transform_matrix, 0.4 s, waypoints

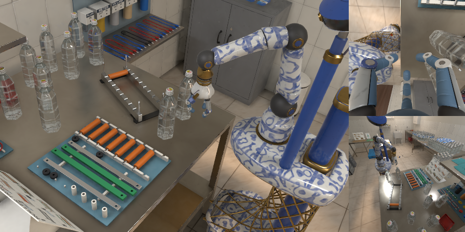R 327 244 235, -2 -5 -100, 89 -46 0, 45, tips 0 -30 147, 27 16 147, -26 15 147. Base. Camera -167 1300 1200, 38 -65 -66, -82 -57 9
matrix: 0.458 0.889 -0.025 0.327 0.887 -0.459 -0.054 0.244 -0.059 0.003 -0.998 0.235; gripper: 0.045; thumb: 0.000 -0.030 0.147; index: 0.027 0.016 0.147; middle: -0.026 0.015 0.147
base: 0.000 0.000 0.000

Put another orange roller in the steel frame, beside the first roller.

matrix: 0.210 0.978 -0.008 0.393 0.978 -0.210 -0.014 0.367 -0.015 -0.005 -1.000 0.164; middle: -0.027 0.015 0.147
